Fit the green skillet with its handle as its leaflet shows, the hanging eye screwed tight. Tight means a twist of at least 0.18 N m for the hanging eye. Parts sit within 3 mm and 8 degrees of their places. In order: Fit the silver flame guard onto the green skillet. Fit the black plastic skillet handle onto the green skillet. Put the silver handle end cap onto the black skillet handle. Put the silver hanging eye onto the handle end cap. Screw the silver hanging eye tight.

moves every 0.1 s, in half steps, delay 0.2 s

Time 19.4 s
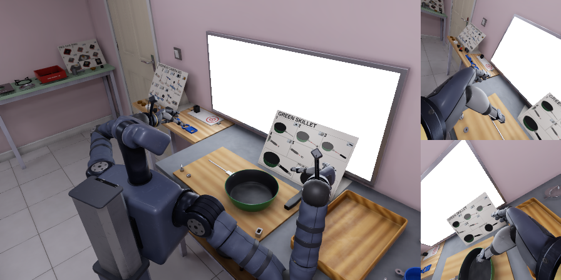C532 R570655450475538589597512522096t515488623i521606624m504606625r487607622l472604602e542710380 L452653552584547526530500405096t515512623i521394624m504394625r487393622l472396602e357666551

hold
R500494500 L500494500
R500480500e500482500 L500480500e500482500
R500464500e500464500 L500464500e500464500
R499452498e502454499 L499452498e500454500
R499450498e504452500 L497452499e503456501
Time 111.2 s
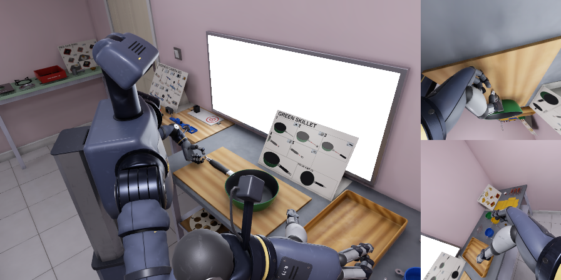C532 R534593331551538577580512441096t515488623i521606624m504606625r487607622l472604602e462648307 L476720568588515455525405518009t517470606i518436608m506457574r490460566l479461559e391663534

L503496501469480559500
L504498500471484558500
L508498498476486551500
L509498495483490538500
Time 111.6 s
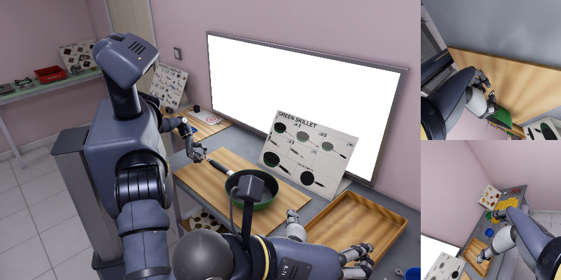C532 R534593331551538577580512441096t515488623i521606624m504606625r487607622l472604602e462648307 L476720568582543461557431544009t517470606i518436608m506457574r490460566l479461559e396656545

L508498491489494525500
L507498489494496513500
L507500492
hold
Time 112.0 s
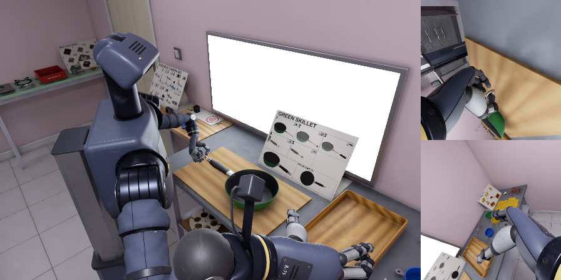C532 R534593331551538577580512441096t515488623i521606624m504606625r487607622l472604602e462648307 L477720567574555461567448553009t517470606i518436608m506457574r490460566l479461559e402655549

hold
L500500500
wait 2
L505500493t500495500i500505500
L512498489
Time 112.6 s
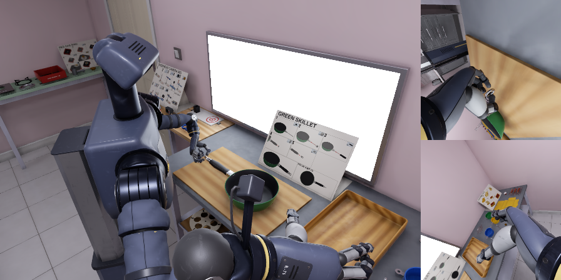C532 R534593331551538577580512441096t515488623i521606624m504606625r487607622l472604602e462648307 L478720566574555461567448553009t517470606i518436608m506457574r490460566l479461559e402655549

L514496492i500505500
L511496498i501505500
L505496501505502488500i500505500
L501496502510506473500t500499500i500505500
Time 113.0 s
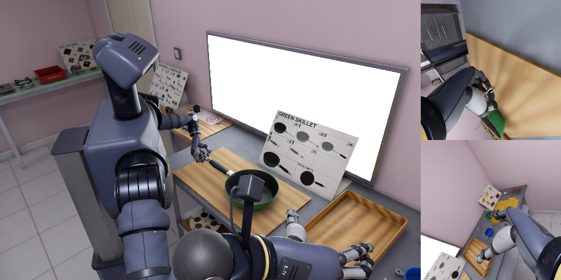C532 R534593331551538577580512441096t515488623i521606624m504606625r487607622l472604602e462648307 L480720565574555461567448553003t517466606i518440608m506457574r490460566l479461559e403655549

L496498498521514449500t500498500i500505500
L494500497536520426500t501497500i501505499
L491502496545526414500t500497500
L492500498550532411500t500497500
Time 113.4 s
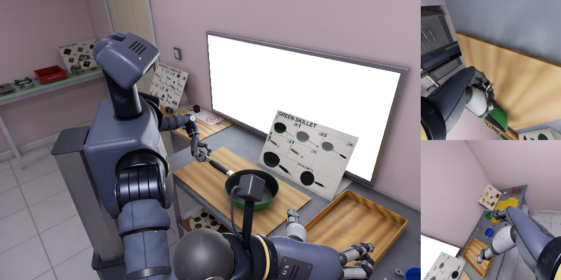C532 R534593331551538577580512441096t515488623i521606624m504606625r487607622l472604602e462648307 L481719565584537460553426541000t517464606i519446608m507457574r490460566l479461559e394660541

L493502500557538414500t500501500
L495504499561542418500t500497497i500504497m500500499r500499499l500500499
L496506500570548425500t501492495i502508495m500500497r500500497l501500497
L496506500577550430500t501489493i502511492
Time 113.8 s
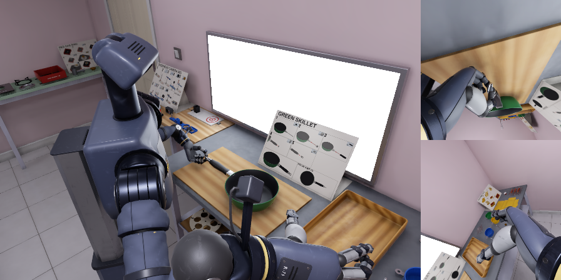C532 R534593331551538577580512441096t515488623i521606624m504606625r487607622l472604602e462648307 L479717563584500445500400499000t518463607i519448608m507457574r490460566l479461559e392670527

L497504499585546435500t501491495m500500497r500500497
L498504501591538438500t501491495i500510494m500500497r500500497l501500498
L498504501598530441500m500500497l501500498
L497504499601522442500m500500497r500500497l500500498
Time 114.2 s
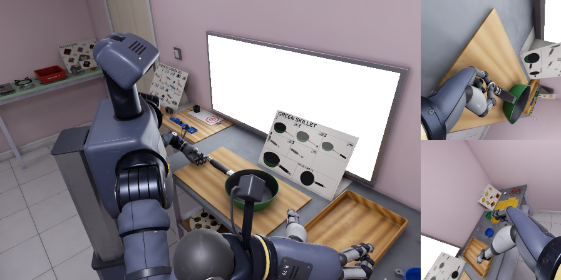C532 R534593331551538577580512441096t515488623i521606624m504606625r487607622l472604602e462648307 L477719562559504420446428456000t517459605i521450607m507457571r490460563l479461557e399675523

L497504499603512446500t502490495i502511493m500500497r500500497l500500498
L501504502604502447500m500500497l500500498
L504500502605492449500i502510493m500500497r500499497l500499498
L503500501603484450500m500500497l500499498
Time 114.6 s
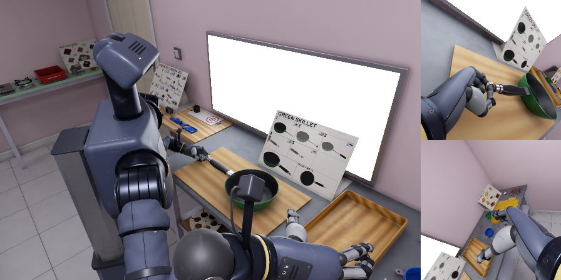C532 R534593331551538577580512441096t515488623i521606624m504606625r487607622l472604602e462648307 L477722563558540428422499437000t517460605i520450607m507457567r490460559l479461554e402681512

L500498500587480459500t502489494i502511492m500499498
L500500500567480468500m500499498r500499499l500499499
L501500502540486482500i502509493m500499499
Lm500499499r499498499l500499499
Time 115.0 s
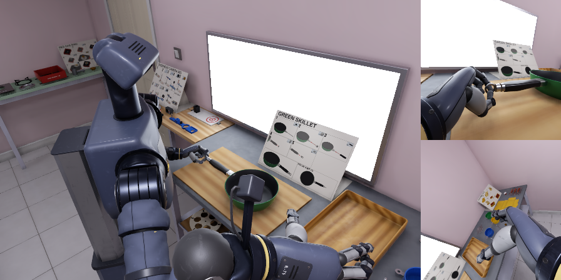C532 R534593331551538577580512441096t515488623i521606624m504606625r487607622l472604602e462648307 L478722565577553466437558449000t517460605i520451607m507456564r490459557l479460552e408686500

hold
L498500501
hold
hold
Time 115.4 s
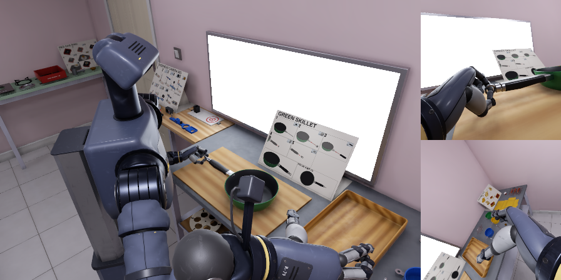C532 R534593331551538577580512441096t515488623i521606624m504606625r487607622l472604602e462648307 L479722565583552480445572457000t516459605i519450607m507455563r490458556l478459551e412687496

L501498502485506506500r500499500
L504498502468512516500t502493496i501506495m500500502r500500501l500500501
L504498502448518525500t502502501i500496499m500501505r500501504l501501505
L502500503431520533500t501509502i498488500m500501509r500502508
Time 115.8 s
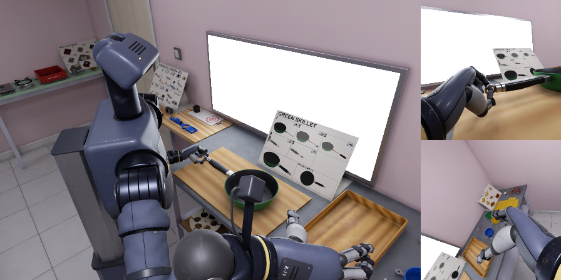C532 R534593331551538577580512441096t515488623i521606624m504606625r487607622l472604602e462648307 L479722565581553474442566453000t516459605i519450607m507455563r490457556l478459551e411687497

L498498508416516539500t500511501i496486501m500500507r500501505l501502507
L491500512406510545500m499500506
L487502514402502550500m500500504r500500502
L487502514399494553500i499499500
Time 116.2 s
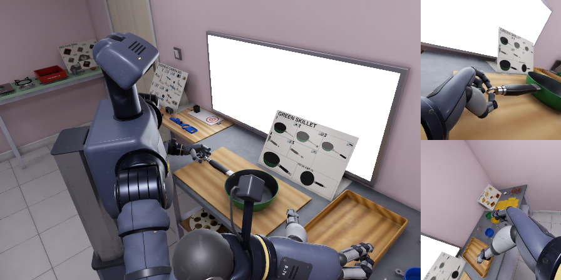C532 R534593331551538577580512441096t515488623i521606624m504606625r487607622l472604602e462648307 L478721565560543432423509437008t517469606i518437608m506456572r490459563l479461558e403681514

L490500510401484557500r500500502l500500501
L492500507403476560500r500500502e482470545
L494498501408466560500e475474528
L496498498410458561500r500501501
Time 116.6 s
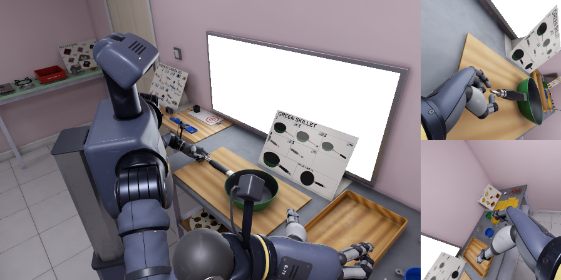C532 R534593331551538577580512441096t515488623i521606624m504606625r487607622l472604602e462648307 L475721567556513418436444448009t517470606i518436608m507456574r490459565l479461559e402675524

L500496496418452566500
L501496497425452571500
L499496498432454578500
L502498499438456584500i500499500
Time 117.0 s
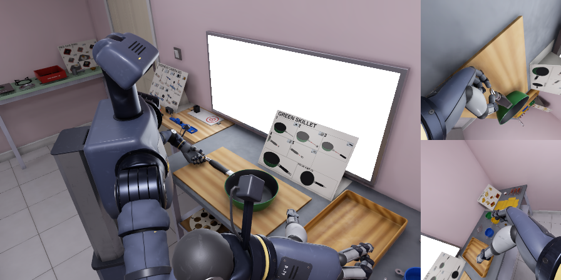C532 R534593331551538577580512441096t515488623i521606624m504606625r487607622l472604602e462648307 L476719567578497437485402486009t517470606i518437608m507456574r490460566l478461560e395670528

L507496496443460590500i500499500
L510496494448466594500
L510496494459474586500
L510496497468482569500
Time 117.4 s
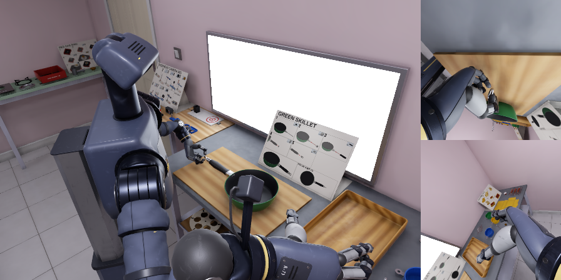C532 R534593331551538577580512441096t515488623i521606624m504606625r487607622l472604602e462648307 L477720567585534460549422538010t517470606i518436608m507456574r490460566l478461560e394658542

L505498497482490540500
L502498499493496516500
hold
hold
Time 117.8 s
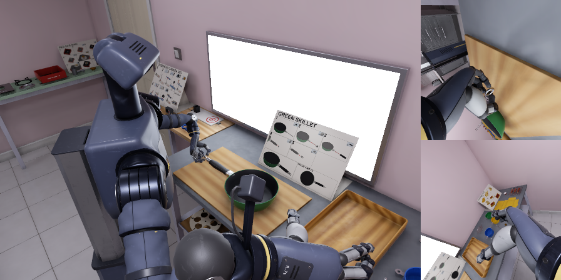C532 R534593331551538577580512441096t515488623i521606624m504606625r487607622l472604602e462648307 L478720566573555461567449553010t517470606i518436608m507456574r490460566l478461560e402654550

hold
hold
L506500494t500497500i500504500
L507498489t500495500i500505500
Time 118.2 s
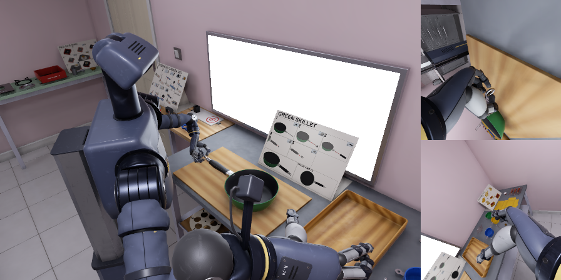C532 R534593331551538577580512441096t515488623i521606624m504606625r487607622l472604602e462648307 L478720566573555460567449554010t517470606i518436608m507456574r490460566l478461560e403654550

L508496491i500505500
L508496498501500497500i501505500
L506496503505502488500i500505500
L504496502511504475500t500499500i500505500
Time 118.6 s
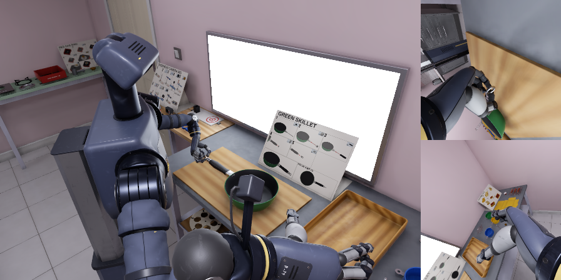C532 R534593331551538577580512441096t515488623i521606624m504606625r487607622l472604602e462648307 L480720565574555461567448553002t517466606i518441608m507456574r490460566l478461560e403654550

L496498498524512449500t500498500i500505500
L493500495535520424500t501497500i501505499
L491500496545528414500t500497500
L492500498551534413500t500497500
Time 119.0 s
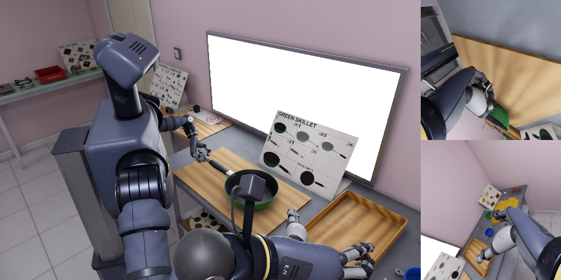C532 R534593331551538577580512441096t515488623i521606624m504606625r487607622l472604602e462648307 L480719564586532461547420538000t517464606i519447608m507456574r490460566l478461560e394659541

L495504499557538414500t500496500i500501500
L495506499561542418500t500499499i500502499
L495506499570546425500t501495496i501506496m500500498r500499498l501500498
L496504500577550430500t501491494i502510493m500500497r500500497
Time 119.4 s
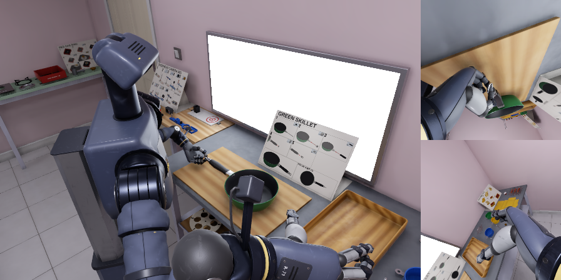C532 R534593331551538577580512441096t515488623i521606624m504606625r487607622l472604602e462648307 L479718563584500446499400499000t518461607i519448608m507456574r490460566l478461560e390667529

L496504500586546437500t501490494i502511493l501500497
L497506499591538438500m500500497r500500497
L498504501598530441500i502510494m500500497r500500497l501500497
L500504500599522443500t501490494i502510493m500500497r500500497
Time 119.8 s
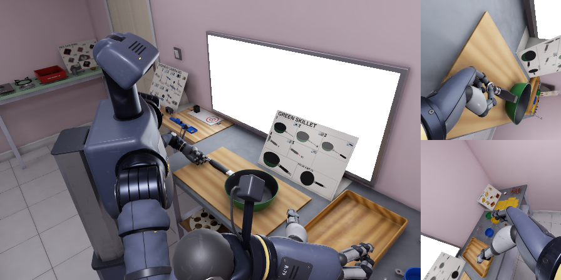C532 R534593331551538577580512441096t515488623i521606624m504606625r487607622l472604602e462648307 L477719562560504420446429456000t518460605i520449608m507456572r490460563l479461557e397674524

L500502500603512446500t501490495m500500497r500500497l500500498
L501502502604504447500m500500497r500499497l500500498
L502502503606492451500t501489494i502510493m500500497l500500498
L504500502604484452500i502511492m500500497r500499498l500499498
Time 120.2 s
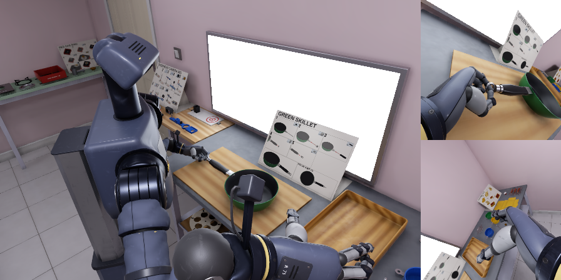C532 R534593331551538577580512441096t515488623i521606624m504606625r487607622l472604602e462648307 L477722563560543433423509437000t518459605i519450607m507456567r490460559l479461554e402681512

L500500500587480459500m500500497r500499498
L500500500567480468500i502510493l500499499
L500500500539486480500m500499498r499499499l500499499
Lt501490495i502509494r499499499
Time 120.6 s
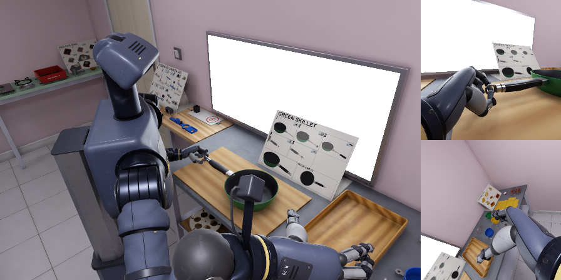C532 R534593331551538577580512441096t515488623i521606624m504606625r487607622l472604602e462648307 L478722565581553475442567453000t518459605i520450608m507456564r490459557l479460552e410687497

Lt501494497i501506496l500499499
L498502501500500500500t501496498i501504497r500499499l500499499
hold
hold
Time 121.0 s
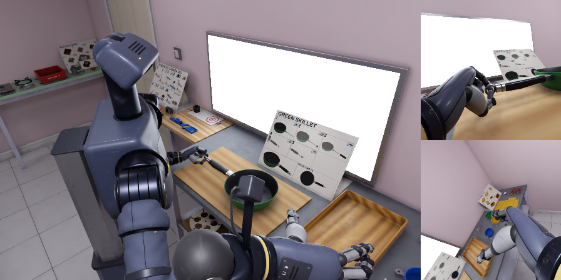C532 R534593331551538577580512441096t515488623i521606624m504606625r487607622l472604602e462648307 L478722565584551481446572456000t518459605i519450608m507455563r490458556l478459551e411687496

L501498502484506509500
L504496502468514516500t500498499i500502498m500501502r500500501l500501501
L505496504448518525500t500504500i499494499m499501507r500503503l501503503
L503498505431518533500t500510501i499488500r500502506l501502507
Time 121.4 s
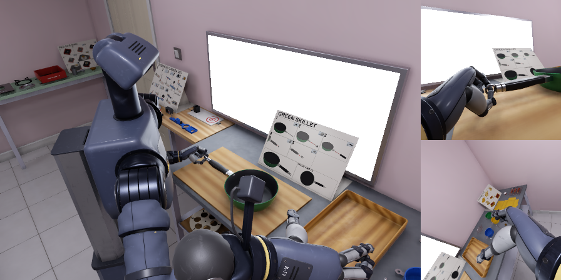C532 R534593331551538577580512441096t515488623i521606624m504606625r487607622l472604602e462648307 L479722565581553474442566453000t518459605i519449608m507455563r490457556l478458551e411687497

L498500508416516539500t500511502i499488500r500502509l501501507
L491502512406512545500i499492501m500500502
L487502514402502550500t500503500m500500502
L486500512399494553500m500500505l500500501
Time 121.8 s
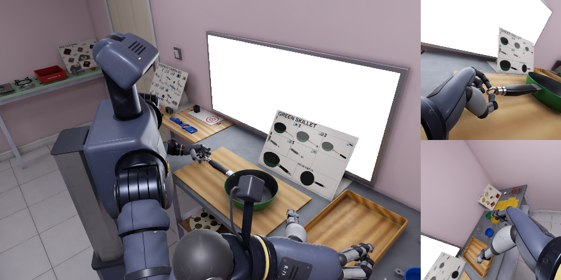C532 R534593331551538577580512441096t515488623i521606624m504606625r487607622l472604602e462648307 L478722565562546437424518438007t518469607i518438607m506456569r490460563l478461558e404682509

L487500510400484555500e483466558
L492500507402476559500m500500502
L497498502408466560500m500500501
L497498499411458563500
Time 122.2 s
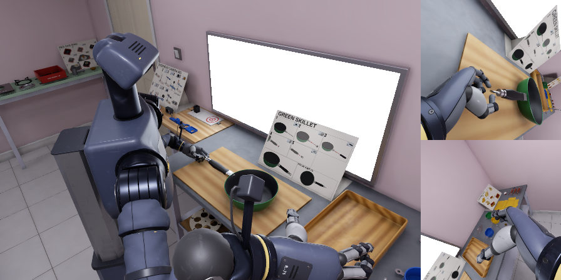C532 R534593331551538577580512441096t515488623i521606624m504606625r487607622l472604602e462648307 L475720567557508418440436452009t518470606i518436608m506456574r490460566l478461559e400673527

L498496497418452566500l501500501
L500496496425452571500
L501496497432452578500
L502498499438456584500
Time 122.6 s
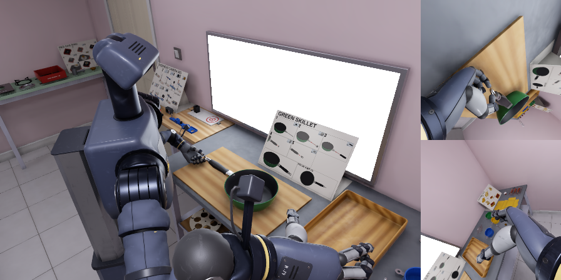C532 R534593331551538577580512441096t515488623i521606624m504606625r487607622l472604602e462648307 L476719567581498441492401492009t518470606i518437608m506456574r490460566l479461560e392668529

L505496497443460590500
L510496494447466593500
L512496493457474585500
L511496496468482569500
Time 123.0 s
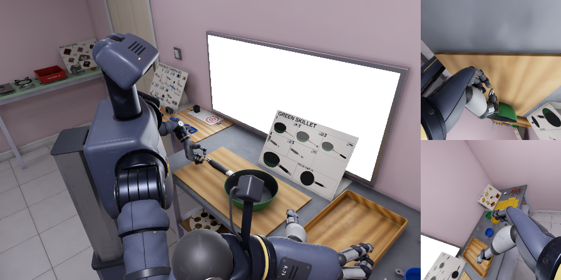C532 R534593331551538577580512441096t515488623i521606624m504606625r487607622l472604602e462648307 L476720567587529460543416533009t518470606i518436608m506456574r490460566l479461560e391660538

L505498497482490540500
L500498500
L497498499499500503500
hold
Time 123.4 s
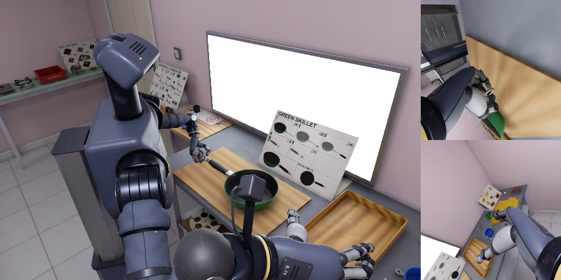C532 R534593331551538577580512441096t515488623i521606624m504606625r487607622l472604602e462648307 L478720566574555461567449554009t518470606i518436608m506456574r490460566l479461560e402653550

hold
hold
L508500493t500497500i500504500
L511498487t500495500i501505500
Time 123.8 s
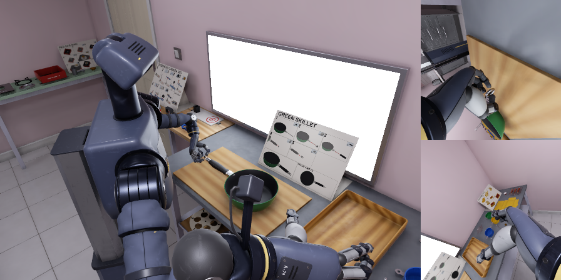C532 R534593331551538577580512441096t515488623i521606624m504606625r487607622l472604602e462648307 L477720566573555461567449553009t518470606i518436608m506456574r490460566l479461560e402653550

L511496491i501505500
L508496498501500497500i501505500
L505496501505502488500i500505500
L501498502511504475500t500499500i500505500
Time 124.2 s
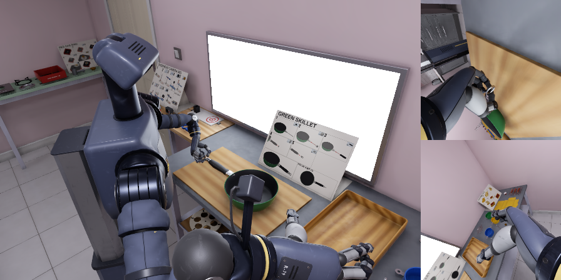C532 R534593331551538577580512441096t515488623i521606624m504606625r487607622l472604602e462648307 L480719564574555461567448553002t518466606i519441608m506456574r490460566l479461560e402654550

L497498499522512450500t500498500i500505500
L494500497533520425500t500497500i501505499
L491500496545528414500t500496500
L492500498552534410500
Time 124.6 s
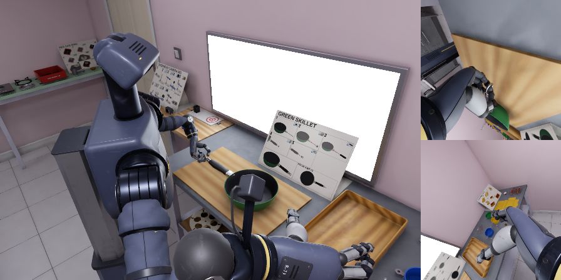C532 R534593331551538577580512441096t515488623i521606624m504606625r487607622l472604602e462648307 L480719564584538461553426542000t518464606i519446608m506456574r490460566l479461560e397656546

L495502499557538414500t500499500i500501500
L496506500561542418500t500497498i501504498m500500499l500500499
L496506500570546425500t500494496i501508495m500500497r500500497l500500497
L497506499578548432500t500496497i501506496
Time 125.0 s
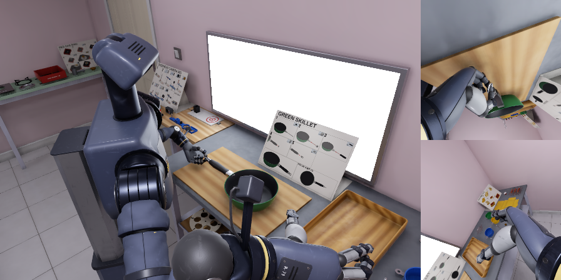C532 R534593331551538577580512441096t515488623i521606624m504606625r487607622l472604602e462648307 L478717563584500446500400499000t518462607i519448608m506456574r490460566l479461560e390666529

L497504499586546437500m500500497r500500497
L496504500592540440500i501504497m500500497r500500497l501499498
L498504501598530441500t501496498i501505497m500500497l501499498
L500504500601522442500t501495498m500500497r500500497l501499498
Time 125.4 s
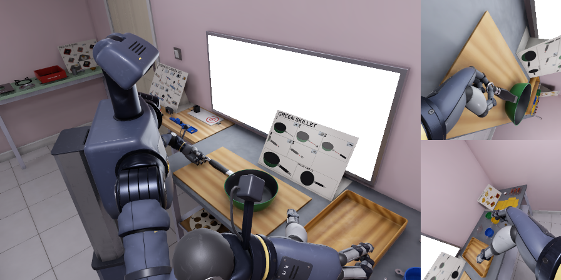C532 R534593331551538577580512441096t515488623i521606624m504606625r487607622l472604602e462648307 L477719562558508419441436451000t518461605i520450608m506456570r490460562l479460557e398675523

L500502500603512446500t501493497i501507496m500500497r500500497l500500498
L501502502604504447500t501492496i501508495m500500497l500500498
L501502502606494451500t501491495i501510493m500500497r500499497l500500498
L503500501604484452500t501491495i502510493m500500497l500499498
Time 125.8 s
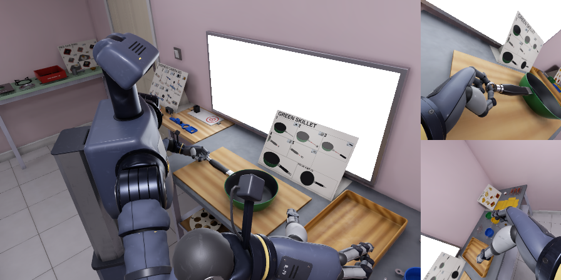C532 R534593331551538577580512441096t515488623i521606624m504606625r487607622l472604602e462648307 L477721563558539429423500436000t518460605i520450608m506456567r490460559l479460554e400679515

L500500500587480459500t501490494
L500500500567480468500t501490495i502509494m500499498r500499499l500499498
L500502500539486480500t501494497i501506496
L500502500514494492500t501496498i501504497r500499499
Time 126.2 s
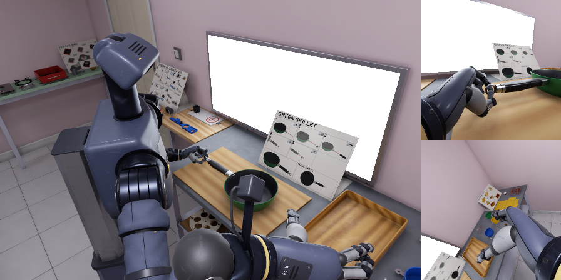C532 R534593331551538577580512441096t515488623i521606624m504606625r487607622l472604602e462648307 L478722565581553475442567453000t518460605i520450608m506456563r490459557l478459552e410687497

Lr499499499
Lr499498499
Lt500496498
L500500500
